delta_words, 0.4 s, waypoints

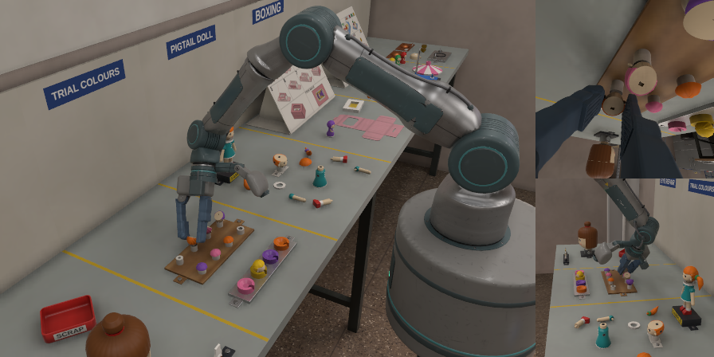R -174 717 927, -7 79 -61, 97 -9 -22, 27. Base. Camera 760, 0 51 86, 100 1 0

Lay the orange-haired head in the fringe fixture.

R right 9 up 28 away 1 tipaway 1 cw 4 tipright 3 close 4 B500500500
